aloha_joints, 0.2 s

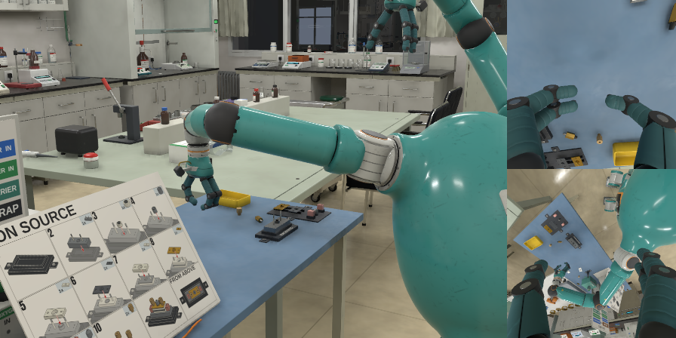R joints 163 35 -51 69 132 -115 -91, 283 64 507, -3 26 -97, -99 -14 -1, 126, tips 0 -75 146, 12 74 147, -12 74 147. L joints 124 103 -106 89 -74 80 33, 481 516 73, 0 0 -100, 91 41 0, 36, tips 0 27 130, 12 -26 131, -12 -26 131. Torso joints 369. Base. Camera -1019 911 567, 91 -33 -24, -35 -94 -1
[2.170, 1.796, -1.843, 1.551, -1.289, 1.388, 0.571, 0.28, 0.000, 0.027, 0.130, 0.012, -0.026, 0.131, -0.012, -0.026, 0.131, 2.840, 0.610, -0.889, 1.196, 2.301, -2.001, -1.585, 1.00, 0.000, -0.075, 0.146, 0.012, 0.074, 0.147, -0.012, 0.074, 0.147, 0.369, 0.000, 0.000, 0.000]

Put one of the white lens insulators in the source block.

[2.249, 1.796, -1.991, 1.395, -1.252, 1.369, 0.456, 0.29, 0.000, 0.027, 0.130, 0.012, -0.026, 0.131, -0.012, -0.026, 0.131, 2.842, 0.610, -0.889, 1.194, 2.301, -2.002, -1.585, 1.00, 0.000, -0.075, 0.146, 0.012, 0.074, 0.147, -0.012, 0.074, 0.147, 0.369, 0.000, 0.000, 0.000]
